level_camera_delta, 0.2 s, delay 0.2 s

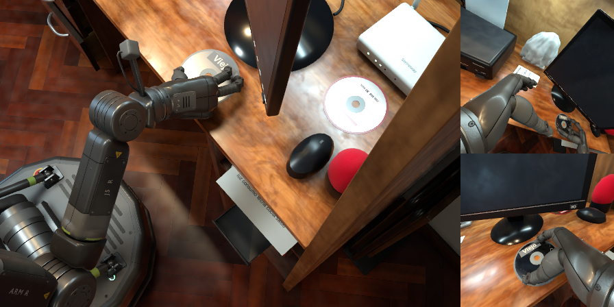R -82 852 455, 12 70 70, 99 -6 -12, 85, tips 17 -4 125, 24 86 126, 6 106 124, -10 43 56, -22 42 50. L -276 620 654, 68 53 -50, -42 -28 -86, 96, tips 15 12 123, 21 -106 124, 4 -106 125, -13 -107 122, -28 -104 102. Camera 1658, -4 94 33, 100 4 0

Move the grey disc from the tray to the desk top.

R500485498500500500511t499491498i500518499m500500501r500499506l501497508 L500500500500500500500
